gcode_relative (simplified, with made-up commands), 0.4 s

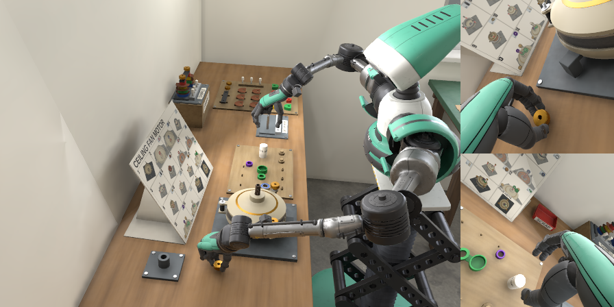R 448 -215 150, 0 1 -100, 100 1 0, 56, tips 15 11 124, 24 82 125, 7 82 126, -10 40 66, -21 39 60. L 555 371 9, -1 0 -100, -70 72 1, 19, tips 15 -29 124, 23 -64 125, 6 -62 125, -10 -43 55, -22 -42 51. Base. Camera 455 1283 926, 7 -85 -52, -99 -10 3

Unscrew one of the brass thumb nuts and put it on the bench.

T1 G91 G1 X0.0 Y0.0 Z0.0 A0.0 B0.0 C0.0 S56.1
T2 G91 G1 X0.0 Y0.0 Z0.0 A0.0 B0.0 C0.0 S5.4
T2 M100 (thumb) -0.6 17.3 5.1
T2 M100 (index) 1.4 -9.3 3.0
T2 M100 (middle) 0.2 -6.1 3.0
